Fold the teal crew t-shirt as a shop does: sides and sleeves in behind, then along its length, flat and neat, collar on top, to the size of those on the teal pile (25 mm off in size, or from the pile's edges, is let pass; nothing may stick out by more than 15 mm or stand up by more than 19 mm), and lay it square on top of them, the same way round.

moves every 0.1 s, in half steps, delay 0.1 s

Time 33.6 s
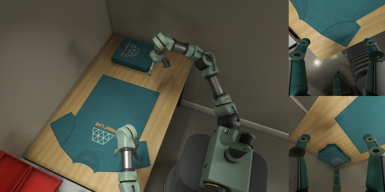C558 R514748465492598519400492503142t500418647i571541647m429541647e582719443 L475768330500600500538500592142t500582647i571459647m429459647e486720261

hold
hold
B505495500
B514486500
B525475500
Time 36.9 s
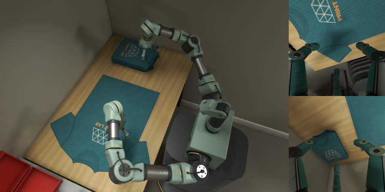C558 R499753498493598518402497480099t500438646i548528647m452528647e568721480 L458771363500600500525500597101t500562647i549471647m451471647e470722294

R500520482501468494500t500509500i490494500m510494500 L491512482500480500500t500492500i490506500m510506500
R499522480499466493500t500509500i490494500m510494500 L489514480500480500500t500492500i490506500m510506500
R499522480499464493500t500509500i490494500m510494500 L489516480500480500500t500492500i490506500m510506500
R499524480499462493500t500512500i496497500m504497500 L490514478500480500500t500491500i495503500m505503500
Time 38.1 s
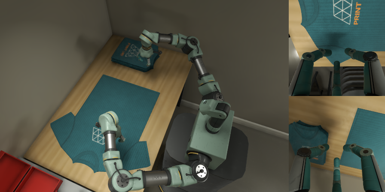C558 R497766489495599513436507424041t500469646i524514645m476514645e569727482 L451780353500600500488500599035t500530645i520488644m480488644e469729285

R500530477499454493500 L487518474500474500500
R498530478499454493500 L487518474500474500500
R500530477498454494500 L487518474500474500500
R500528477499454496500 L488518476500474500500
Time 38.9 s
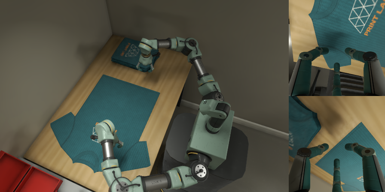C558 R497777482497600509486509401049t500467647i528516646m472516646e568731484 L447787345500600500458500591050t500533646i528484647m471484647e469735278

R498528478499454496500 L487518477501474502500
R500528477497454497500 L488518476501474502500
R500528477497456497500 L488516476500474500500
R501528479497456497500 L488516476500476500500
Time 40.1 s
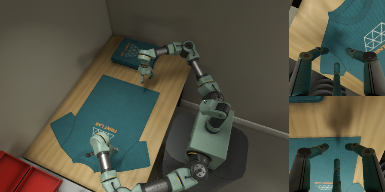C558 R495793472498600504560504420049t500467647i528516646m472516646e565737485 L439797334501600500423500564050t500533646i529484647m471484647e469742270

R500522484497466497500 L489512480498480501500
R500520484499466498500 L491512482500482500500
R500520484497468500500 L492512484500482500500
R500518484497470500500 L493512485501484502500
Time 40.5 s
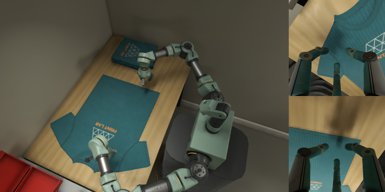C558 R495797469499600502575502434049t500467647i528516646m472516646e564739484 L437799331500600500416500554050t500533646i529484647m471484647e470744268

R500516487497472500500 L493510485500484500500
R500516487499474498500 L494508487500484500500
R501514489499476498500 L494508487500486500500
R501514489499478498500 L496508488500488500500
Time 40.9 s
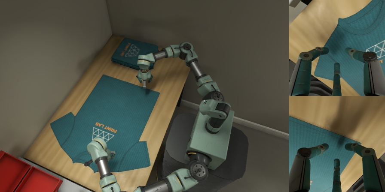C558 R494800467500600501586501448049t500467647i528516646m472516646e563740485 L436801328500600500411500546050t500533646i529484647m471484647e470746267

R501512492498480501500 L496508488500488500500
R501510492498482501500 L497504490500490500500
R501504494498488501500
R502500496500494500500
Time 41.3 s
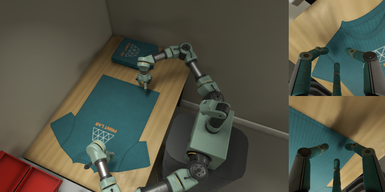C558 R494803465500600500591500459049t500467647i528516646m472516646e562741484 L435803327501600500408500539050t500533646i529484647m471484647e470747266

L502498499
hold
hold
hold
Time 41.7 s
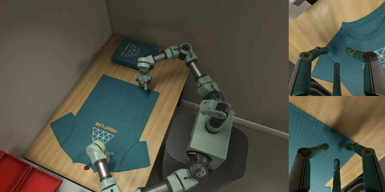C558 R494803465500600500592500462049t500467647i528516646m472516646e562741484 L434803326500600500408500538050t500533646i529484647m471484647e470747265

hold
R503498503 L504496499
L504494499
hold
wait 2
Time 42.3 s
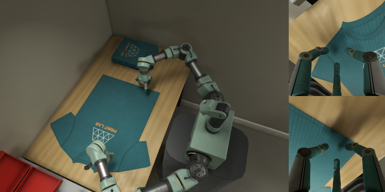C558 R494803465500600500592500462049t500467647i528516646m472516646e562741484 L435803326500600500408500539050t500533646i529484647m471484647e470747265

R502510499 L502512499
R503524497 L503526500
R503542497 L503544500
R503552497 L503552500501498502500
R502556499 L503558500
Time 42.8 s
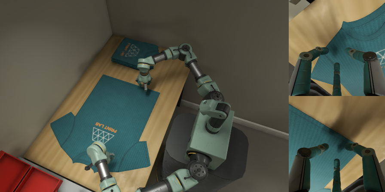C558 R494807465500600500592500462049t500467647i528516646m472516646e562743485 L435807326500600500408500538050t500533646i529484647m471484647e470749265

R503556497 L503558500
R503550497 L500552500
R503542497 L500542500
R502526499 L502526499
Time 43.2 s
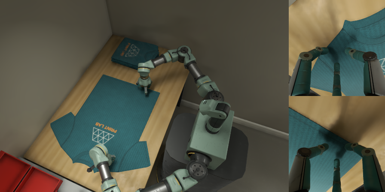C558 R494817465500600500592500462049t500467647i528516646m472516646e561749485 L435817326500600500407500538050t500533646i529484647m471484647e470755265

hold
hold
hold
L503498500
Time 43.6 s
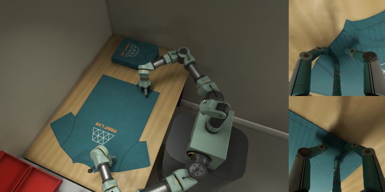C558 R494820465500600500592500462049t500467647i528516646m472516646e561751485 L435820326500600501407500538050t500533646i529484647m471484647e470757265

R502500499 L503500500
R502504499 L503502500
R502506499 L502504499
R503506500 L502506499
R503506500 L502506499
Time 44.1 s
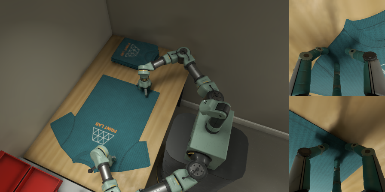C558 R494821465500600500592500462049t500467647i528516646m472516646e561751485 L435821327500600501407500538050t500533646i529484647m471484647e470757265

R503506500 L502506499
R502506499 L502506499
hold
R502504499
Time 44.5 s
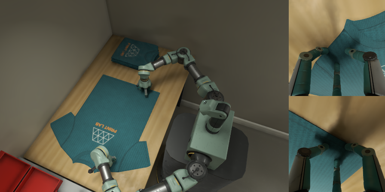C558 R494822465500600500592500462049t500467647i528516646m471516646e561752485 L435822326500600501407499538050t500533646i529484647m471484646e470758265

Ri500500501
Rm500501501 Lt500501501
hold
Rt500499500i501501501 L502506499498500501500
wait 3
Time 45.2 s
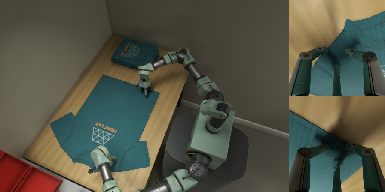C558 R494822465500600500592500462050t500467647i529516647m472516647e561752485 L435822327499600501407499538050t500533647i529484647m471484646e470758265

Rt500505500i496498500m504497500 Lt500495500i496502500m504502500
L502504499
Rt500505500i496498500m505497500 Lt500494500i496502500
R503504500t500505500i496498500m505497500 L502504499t500494500i496502500m503502501
Rt500505500i496498500 Lt500494500i496502500m503502500
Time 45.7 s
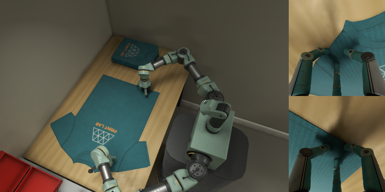C558 R494822465500600500592500462042t500471647i526515646m475514647e561752485 L435822327499600501407499538043t500528647i525485646m474485646e470758265

Rt500505500i496498500m505497500 Lt500494500i496502500m504503500
Rt500505500i496498500m505498500 Lt500494500i496502500m504503500
Rt500505500m505498500 Lt500494500i496503500m504503500
Rt500506500i497498501m505497500 Lt500494500i496503500m504502500
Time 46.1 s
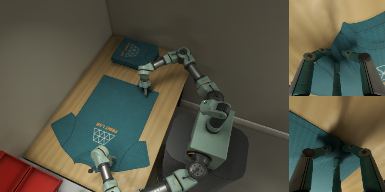C558 R494822465500600500592500462033t500476647i521513646m478512647e561752485 L434822327499600501407499538033t500522647i521488647m476486647e470758265

Rt500506500i497498501m506497500 Lt500494500i496503500m505503500
Rt500506499i496497500m506497499 Lt500494500i495502500
Rt500506500i495497500m506497500 Lt500494500i495502500m505503500
R503504500t500506500i495497500m506497499 Lt500494500i495502500m501500500
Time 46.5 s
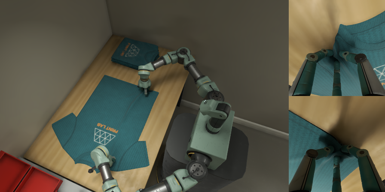C558 R494822464500600500592500462023t500483647i518510647m482510647e561752485 L435822327499600501407499538024t500515647i517491647m478488647e470758265

Rt500505500i496498500m502500499 Lt500494499i495503499
Rt500506500i495497500 Lt500493499i495503499
Rt500506500i495497500 L503504497t500494499i495503499
Rt500506500i495497500 L503504497t500498500i495503500
